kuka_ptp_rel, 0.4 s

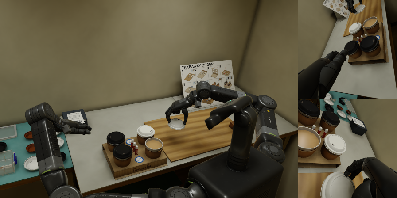R joints 106 52 -86 105 94 -63 9, 510 -153 149, 0 0 -100, 69 72 0, 63, tips 15 5 125, 24 83 125, 6 84 126, -10 40 62, -21 40 56. L joints 97 63 -58 71 110 -98 -48, 502 398 219, 0 0 -100, -43 90 0, 30, tips 56 -104 75, 26 -143 96, 4 -153 102, -18 -145 97, -40 -123 85. Torso joints 226. Base. Camera -311 611 933, 70 -49 -51, -54 -84 7

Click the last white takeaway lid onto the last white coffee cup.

R: PTP_REL {A1 4.17, A2 -10.65, A3 -1.90, A4 2.61, A5 -2.79, A6 0.76, A7 11.99}
R: GRIP(48.4)
L: PTP_REL {A1 0.24, A2 0.02, A3 0.09, A4 0.06, A5 0.01, A6 -0.18, A7 0.14}
L: GRIP(29.2)
SET_torso({t1 -1.3})
